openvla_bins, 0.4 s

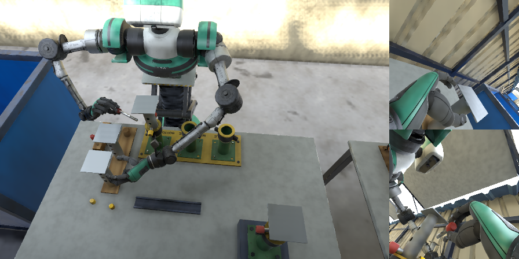R -344 -86 1055, 92 32 -24, -1 -58 -81, 14, tips 15 32 124, 24 61 126, 6 59 125, -10 43 56, -22 42 51. L -319 151 960, -95 -13 28, 27 -78 56, 72, tips 15 -4 124, 24 -90 125, 6 -90 125, -10 -40 66, -22 -39 59. Base. Camera 1074, -1 -58 -81

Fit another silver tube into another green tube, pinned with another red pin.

128 128 128 128 128 128 0 128 128 128 128 128 128 128 128 128 128 128 128 128 128 128 118 127 132 128 127 129 192 128 128 128 128 128 128 128 128 128 128 128 128 128 128 128 128 128 128
